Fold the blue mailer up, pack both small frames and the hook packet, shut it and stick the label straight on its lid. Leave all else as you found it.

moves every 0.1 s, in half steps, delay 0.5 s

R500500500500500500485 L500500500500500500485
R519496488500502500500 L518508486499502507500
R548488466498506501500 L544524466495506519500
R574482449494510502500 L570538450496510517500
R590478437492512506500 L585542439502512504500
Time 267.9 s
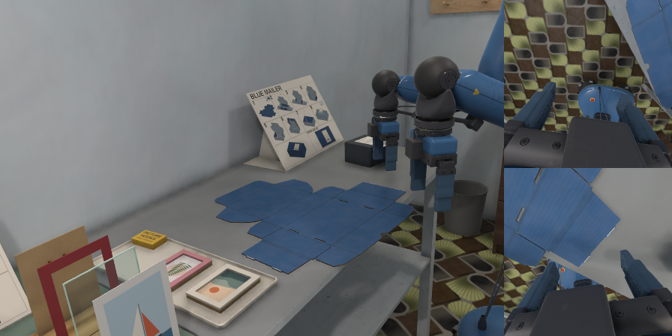C519 R589612561500600500492500600094e666568577 L581592451500600500492500600094e655559466

R594478435492514508500 L587542434502512495500
R590482435492514506500 L585540435503514492500
R579488442491512504500 L577528441502512495500
R568492451492510501500 L566512450498510501500
R547496467495506498500 L544502466
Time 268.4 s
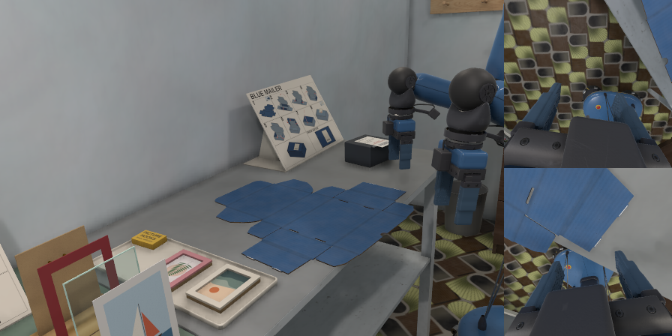C519 R601610552498600497497503600079e673570577 L592598443491600499497501600079e668565466

R520498487 L520500487498502501500
L504500498
hold
hold
hold
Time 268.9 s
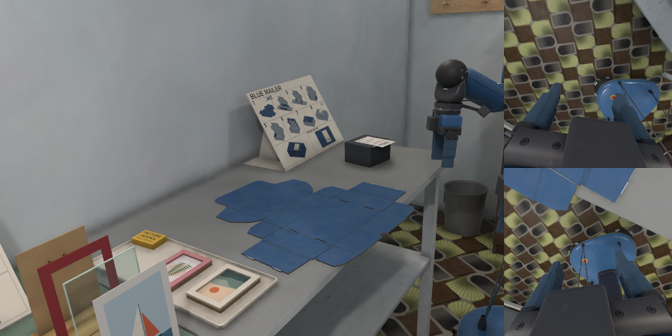C519 R623606536492599491508509599079e691573581 L612606426493600501508499600079e682570464

B500501499
B504504493
B509510481
B516517469
B521523458
